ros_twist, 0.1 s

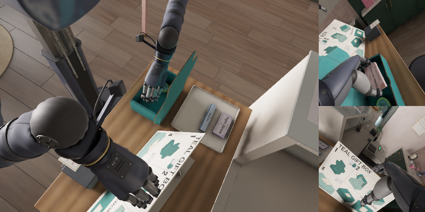R 522 -303 1174, 0 0 -100, 100 0 0, 96, tips 15 -10 124, 21 103 125, 4 104 125, -12 104 122, -28 103 103. L 369 21 952, 0 0 -100, -18 98 0, 82, tips 16 2 125, 21 -96 126, 4 -96 125, -13 -96 122, -27 -91 109. Base. Camera 572 -342 1632, -17 42 -89, 85 52 8

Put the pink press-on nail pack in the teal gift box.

right_twist: {linear: {x: 0.000, y: 0.000, z: 0.000}, angular: {x: 0.00, y: 0.00, z: 0.00}}
right_gripper: {position: 0.077}
right_thumb: {thumb_x: 0.001, thumb_y: 0.028, thumb_z: 0.001}
right_index: {index_x: -0.001, index_y: -0.027, index_z: 0.001}
right_middle: {middle_x: 0.000, middle_y: -0.023, middle_z: 0.000}
right_ring: {ring_x: 0.000, ring_y: -0.025, ring_z: 0.001}
right_little: {little_x: 0.005, little_y: -0.017, little_z: 0.005}
left_twist: {linear: {x: 0.000, y: -0.004, z: -0.189}, angular: {x: 0.00, y: 0.00, z: 0.00}}
left_gripper: {position: 0.068}
left_thumb: {thumb_x: 0.000, thumb_y: 0.000, thumb_z: 0.000}
left_index: {index_x: 0.000, index_y: 0.000, index_z: 0.000}
left_middle: {middle_x: 0.000, middle_y: 0.000, middle_z: 0.000}
left_ring: {ring_x: 0.000, ring_y: 0.000, ring_z: 0.000}
left_little: {little_x: 0.000, little_y: 0.000, little_z: 0.000}
cmd_vel: {linear: {x: 0.000, y: 0.000}, angular: {z: 0.00}}
